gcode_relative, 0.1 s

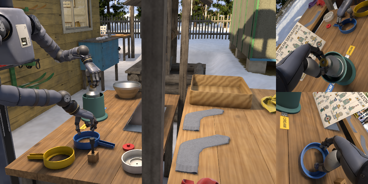R 441 -193 72, 0 1 -100, 82 57 1, 53, tips 15 12 125, 24 81 125, 7 81 125, -10 40 66, -21 39 60. L 433 146 217, -1 0 -100, -69 73 1, 30, tips 15 -26 125, 24 -72 125, 7 -70 126, -10 -40 65, -21 -39 59. Base. Camera 669 -1314 614, 3 96 -29, 100 -3 -1

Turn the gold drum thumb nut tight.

T1 G91 G1 X0.0 Y0.0 Z0.0 A0.0 B0.0 C0.0 S53.6
T2 G91 G1 X0.5 Y-0.3 Z0.9 A-0.1 B0.1 C9.6 S21.5
T2 M100 (thumb) 0.1 -3.0 0.1
T2 M100 (index) 0.0 2.3 0.0
T2 M100 (middle) 0.6 4.6 0.1
